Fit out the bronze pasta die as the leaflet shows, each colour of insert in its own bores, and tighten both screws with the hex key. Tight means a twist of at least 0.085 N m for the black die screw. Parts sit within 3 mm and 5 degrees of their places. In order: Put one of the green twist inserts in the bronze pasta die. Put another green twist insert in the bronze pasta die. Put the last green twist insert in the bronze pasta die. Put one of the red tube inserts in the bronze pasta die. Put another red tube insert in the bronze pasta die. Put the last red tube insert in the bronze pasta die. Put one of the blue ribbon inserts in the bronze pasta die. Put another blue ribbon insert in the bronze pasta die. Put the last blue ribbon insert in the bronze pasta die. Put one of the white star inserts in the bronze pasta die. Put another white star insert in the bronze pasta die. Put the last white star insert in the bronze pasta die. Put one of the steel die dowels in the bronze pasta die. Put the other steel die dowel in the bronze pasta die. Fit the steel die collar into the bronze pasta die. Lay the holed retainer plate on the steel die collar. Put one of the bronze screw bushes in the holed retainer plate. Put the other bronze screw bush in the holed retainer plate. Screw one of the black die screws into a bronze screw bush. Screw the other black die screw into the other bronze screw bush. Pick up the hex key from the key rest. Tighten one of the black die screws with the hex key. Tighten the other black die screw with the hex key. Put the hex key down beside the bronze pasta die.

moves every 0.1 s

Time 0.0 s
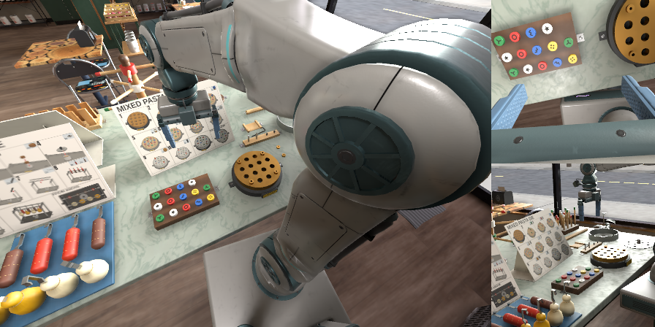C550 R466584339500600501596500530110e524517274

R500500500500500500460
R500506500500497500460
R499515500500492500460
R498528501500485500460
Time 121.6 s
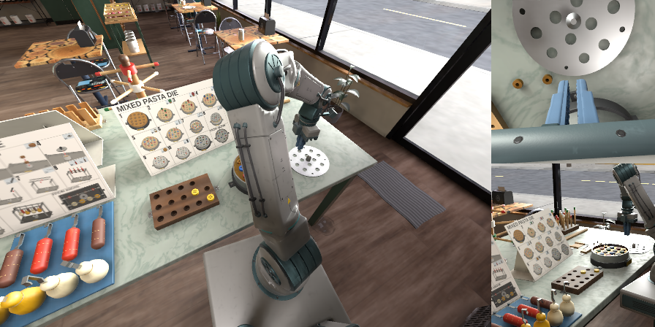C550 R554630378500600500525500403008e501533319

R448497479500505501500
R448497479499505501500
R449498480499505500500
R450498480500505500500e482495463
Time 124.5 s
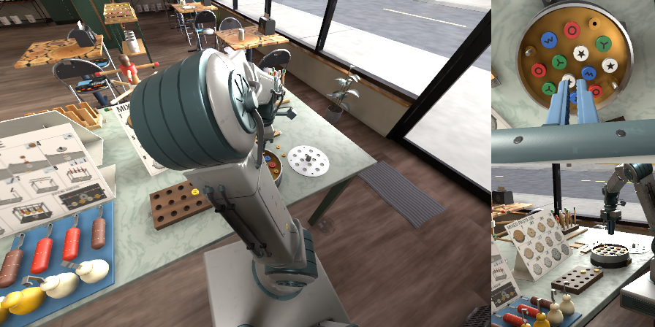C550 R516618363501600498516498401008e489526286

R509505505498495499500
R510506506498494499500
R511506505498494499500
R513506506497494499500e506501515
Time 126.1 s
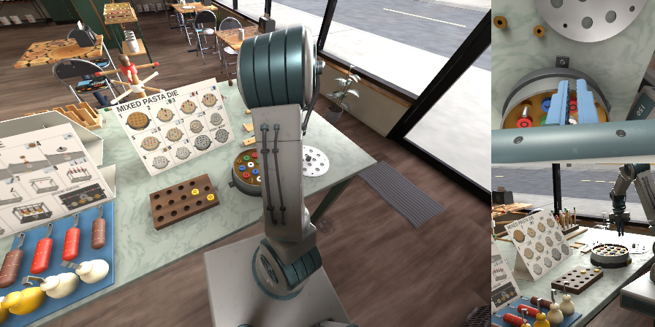C550 R544628374502599487563489423008e511527311

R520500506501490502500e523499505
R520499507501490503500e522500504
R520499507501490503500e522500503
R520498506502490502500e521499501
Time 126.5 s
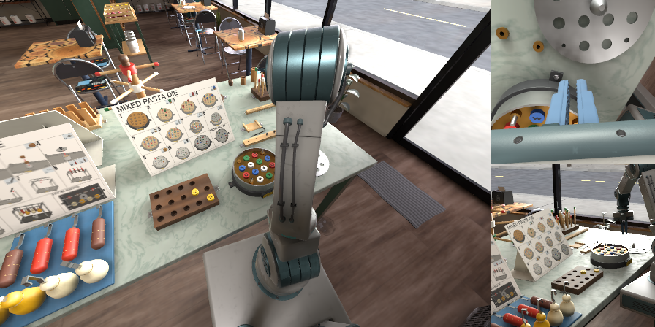C550 R553627377500599488575492434008e521527313

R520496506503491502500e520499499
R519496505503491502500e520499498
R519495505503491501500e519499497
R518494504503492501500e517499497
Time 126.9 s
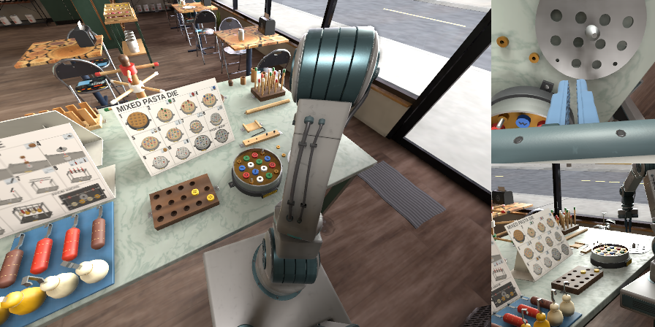C550 R561625379500600493583496445008e530526313

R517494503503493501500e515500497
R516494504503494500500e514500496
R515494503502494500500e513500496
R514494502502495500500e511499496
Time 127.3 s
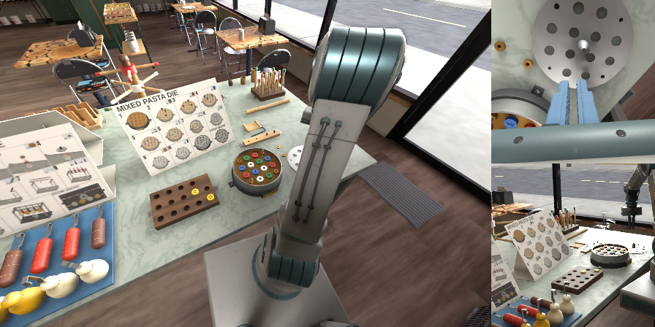C550 R568623381499600496588499453008e536526311

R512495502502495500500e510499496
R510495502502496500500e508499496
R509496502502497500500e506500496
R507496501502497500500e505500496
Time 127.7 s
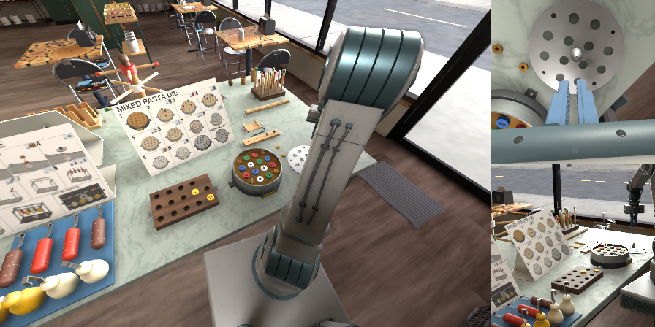C550 R572621382500600499591500458008e540526309

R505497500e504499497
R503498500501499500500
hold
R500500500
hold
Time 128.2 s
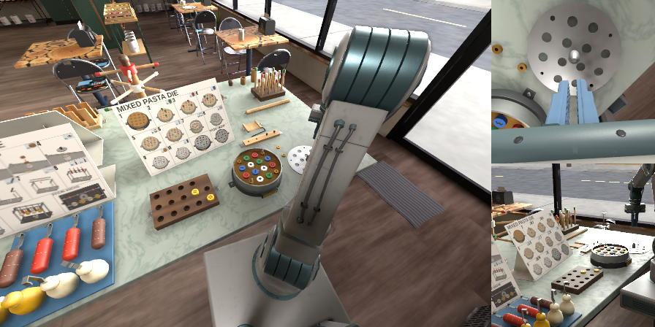C550 R574620382500600500591500460008e541526309

hold
R500506500500498500532
R501512500500496500500
R501520500499495500500
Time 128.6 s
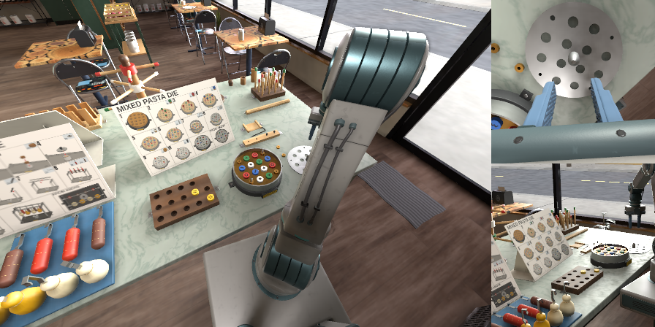C550 R574624382500600500593500463040e541526309

R501525501500494499500
R500523501
R500516499500499500500
R500508499
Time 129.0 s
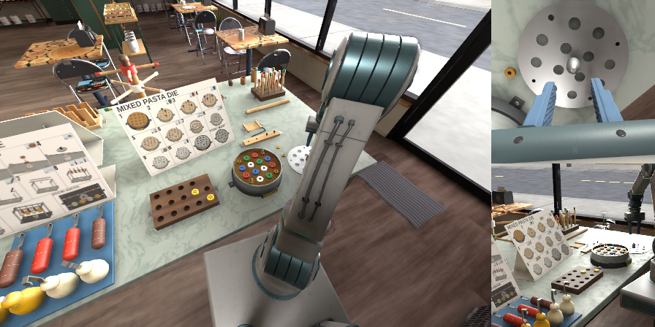C550 R574632382500600500595500467040e543528313

hold
hold
hold
R500507500
R500515500
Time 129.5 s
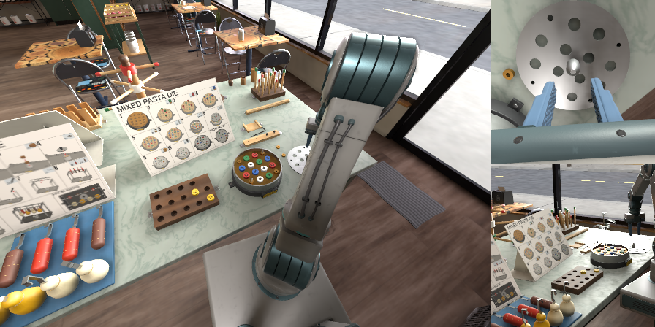C550 R574635382500600500595500467040e543528314

R500522500
R500525500
R500526500
R500526499
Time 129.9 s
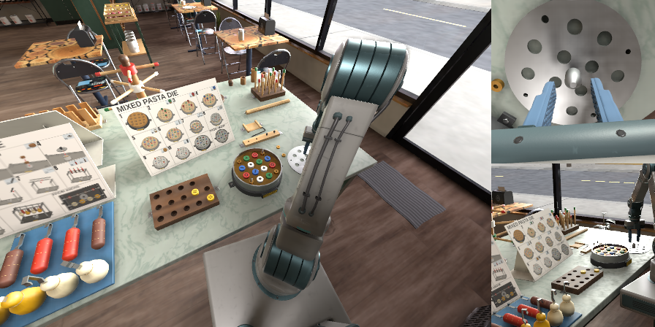C550 R574646382500600500595500467040e545532319

R500522499
R500518500
R500511500
R500505500
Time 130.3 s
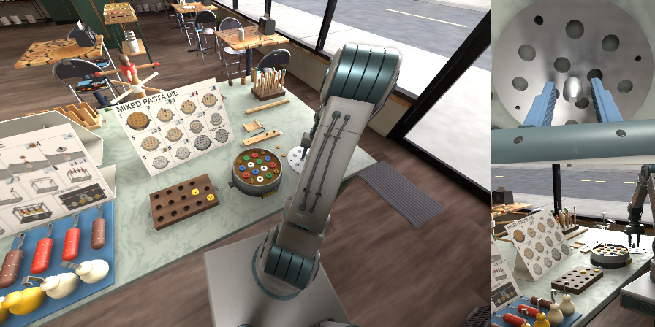C550 R574652382500600500595500467040e547534323

hold
hold
R499500500500501500469
hold
R500500500
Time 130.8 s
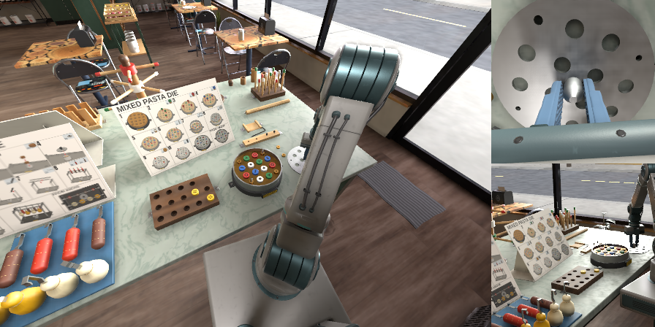C550 R574653382500600500594500467021e547534323

hold
R500499500
R500491500
R500481500500501500500
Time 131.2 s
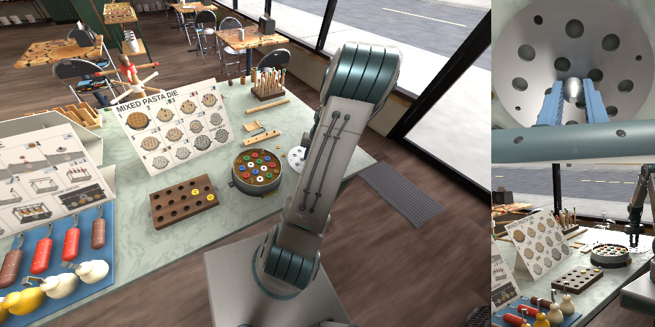C550 R574651381500600499594500466021e547534322

R498464500501503500500
R493451498501505500500
R480453494500506500500
R467465489500507500500
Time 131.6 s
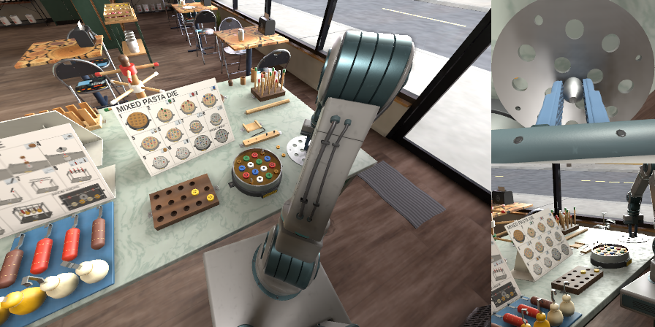C550 R568634380500600500591500459021e541528313

R457480486500507500500
R454489484500506500500
R453493484500506500500
R452494484500506500500
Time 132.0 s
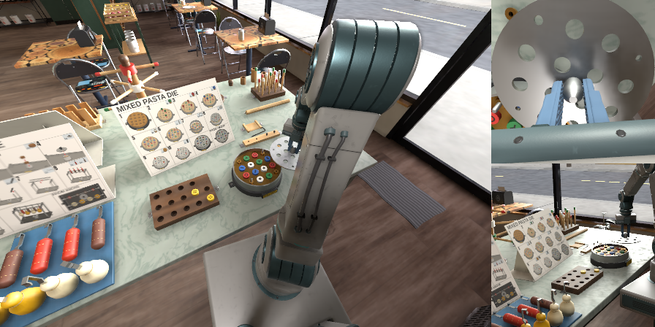C550 R548630373500600500586500449021e533523303

R452494483500506501500
R452493484500506501500
R453493484500506500500
R453493484500506500500
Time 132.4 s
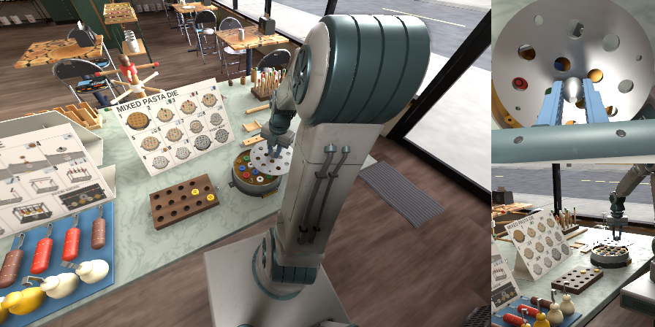C550 R526629366500600500581500441021e527520295

R457494485500505500500
R464496487500504500500
R478503492500503501500
R490507497
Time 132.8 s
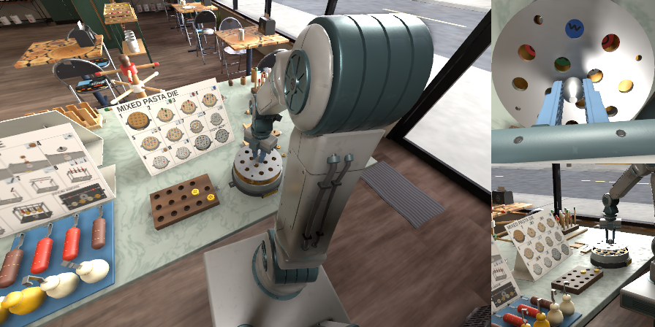C550 R513630361499600500577501437021e524519291

R498505500500500500500
hold
hold
hold
R501499499
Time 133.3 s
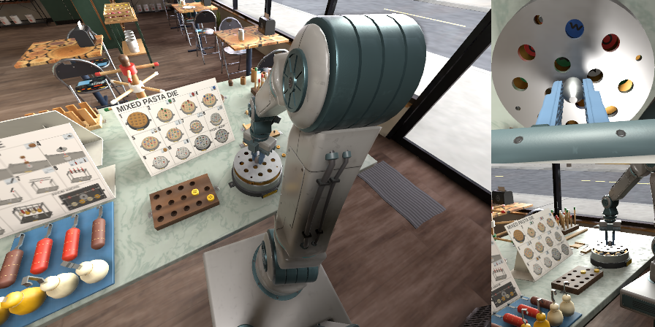C550 R513631362500600500577501437021e524519292

R501502499499501500500
R501503499
R501502500
hold
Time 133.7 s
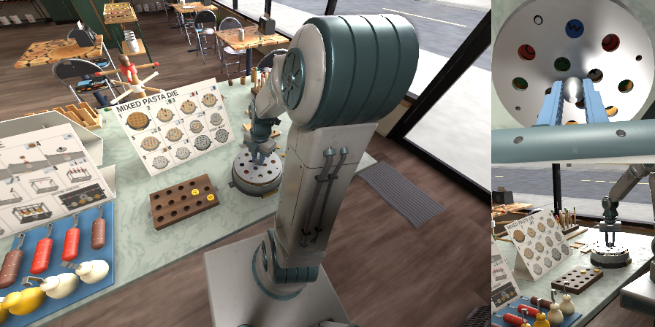C550 R513634361500600499577500436021e524520294

hold
R500497500
hold
hold
R500500499
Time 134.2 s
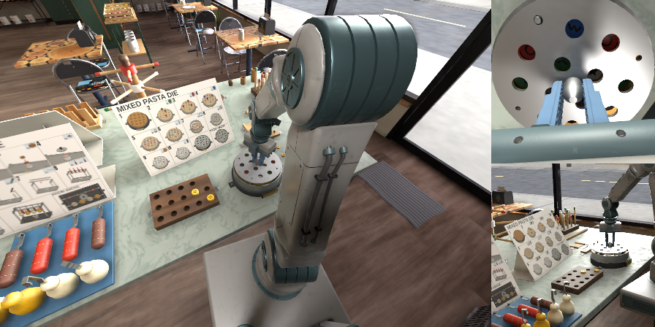C550 R513634361500600500577500436021e524520294

R500503499
R500505500
R500504500
R500501500
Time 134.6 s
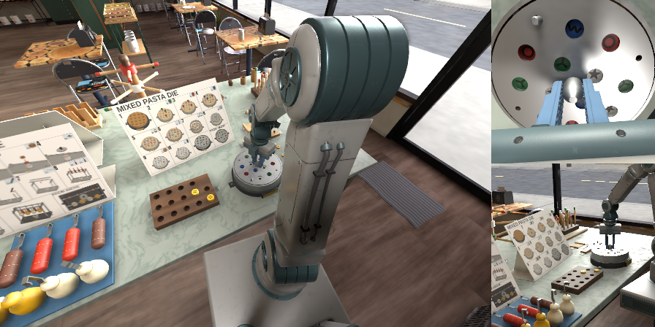C550 R513637361500600500577500436022e524520296

hold
hold
R501501500500500500512
hold
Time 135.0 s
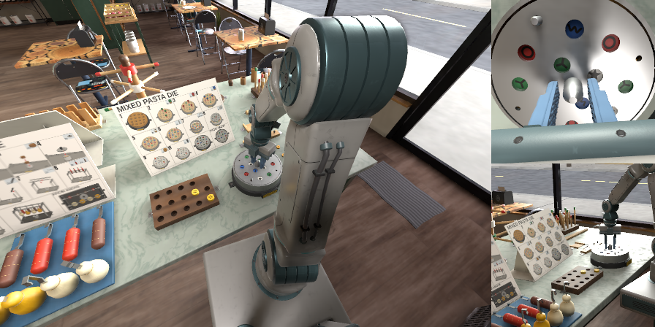C550 R513637362499600500577500436033e524520297

hold
hold
R500496499
R500488500
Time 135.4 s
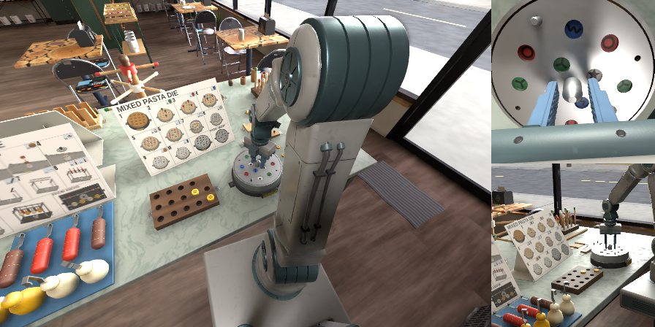C550 R513636361499600500577500436033e524520296

R501480502500499500500
R503475505500498500500
R509481514500495500500
R517495526500490500500
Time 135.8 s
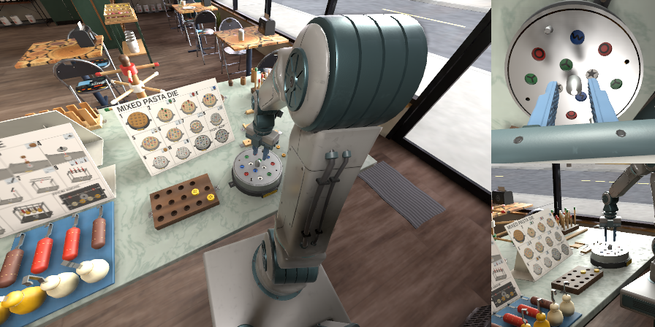C550 R516627366500600500581500441033e524519293

R523507536500486500500
R526510540500485500500
R527510540500485500500e513513537
R528510540501484500500
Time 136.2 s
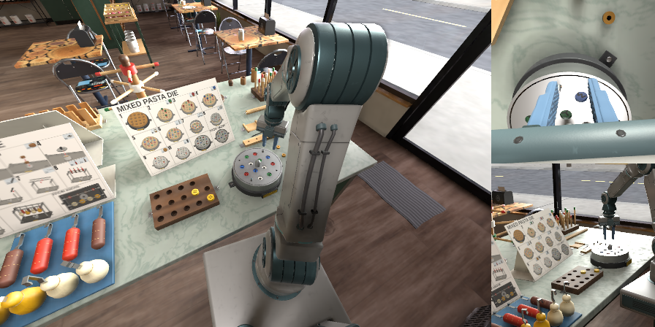C550 R528632383500600499592500461033e528524308

R528510541501484500500
R527509541501484500500
R525513537500486500500
R521518530501488500500
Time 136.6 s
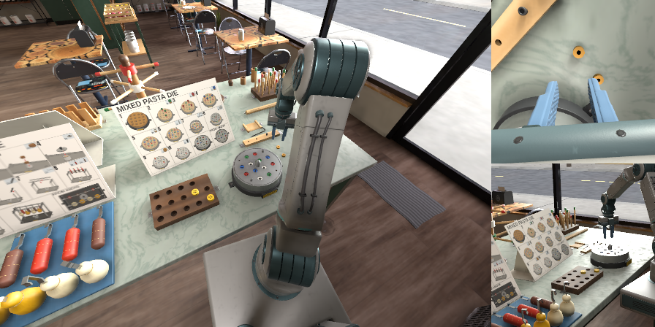C550 R539637400499600499598500483033e534532323

R513521520501492500500
R506520509
R502515502
R500507500
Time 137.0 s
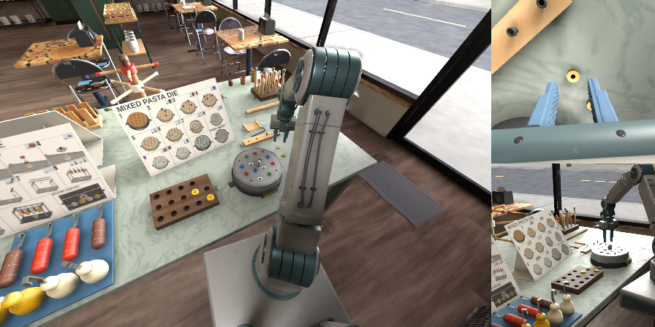C550 R542644403499600500599501487033e537537330

hold
hold
hold
R500508499
R500516498500499499500
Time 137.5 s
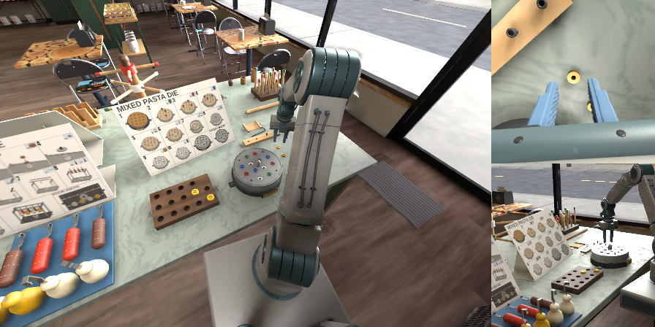C550 R542646404500600500599500487033e537538331

R500520499
R500520499500500500500
R500516499
R500510499
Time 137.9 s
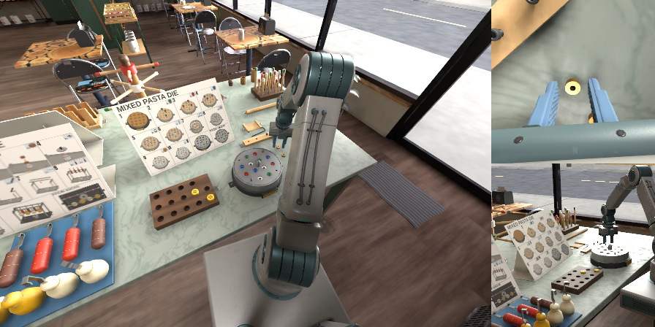C550 R542654403500600500599500488033e537541334

hold
R500501500
R500501500500500500473
hold
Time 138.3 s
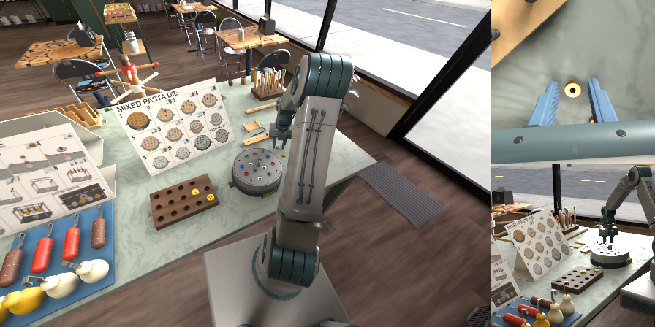C550 R542655403500600500599500488025e537541335

hold
hold
R500500500
R500491500500501500500
